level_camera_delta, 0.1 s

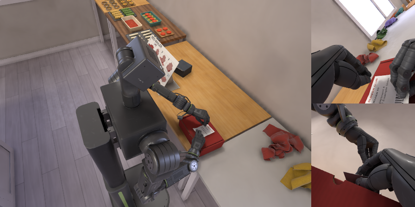R 261 968 586, 27 35 90, 29 -92 28, 0, tips 13 36 104, 20 45 105, 6 44 106, -9 36 47, -18 35 43. L 301 920 613, 46 86 -20, -79 50 35, 0, tips 12 -34 104, 18 -41 105, 4 -41 105, -10 -42 102, -23 -44 92. Base. Camera 1884, 1 77 64, 100 -1 0

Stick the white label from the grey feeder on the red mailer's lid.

R500501500500500500501t500510496i498495499m499493496r500499500l500500500 L506501490500500500500t501496499i499501500m499501499r500499500l500500500 B500500500
